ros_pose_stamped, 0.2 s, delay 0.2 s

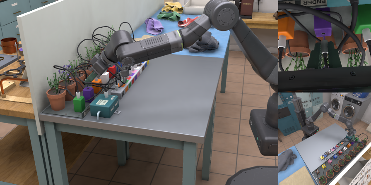R 862 73 97, 66 -14 -74, 21 98 0, 12. Base. Camera 535 1300 640, 9 -90 -43, -100 -9 -3
pose: {position: {x: 0.8621, y: 0.0731, z: 0.0973}, orientation: {x: 0.096, y: 0.928, z: -0.038, w: 0.358}}
gripper: {position: 0.0118}
base: {forward: 0.0000, left: 0.0000, turn_left: 0.000}

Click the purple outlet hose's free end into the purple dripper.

pose: {position: {x: 0.8617, y: 0.0719, z: 0.0813}, orientation: {x: 0.098, y: 0.930, z: -0.037, w: 0.353}}
gripper: {position: 0.0005}
